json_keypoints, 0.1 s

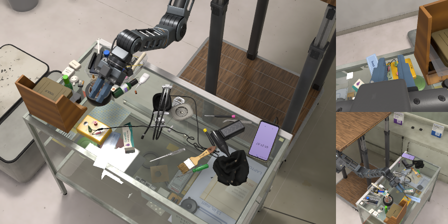R 241 838 174, 6 86 -50, 100 -8 -1, 23. Camera -490 1466 1495, 31 -45 -84, -84 -54 -2
{"arm": {"points": [233.7, 734.3, 234.6, 220.1, 839.5, 174.4, 262.6, 836.1, 174.0]}}

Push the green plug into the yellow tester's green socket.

{"done": true}
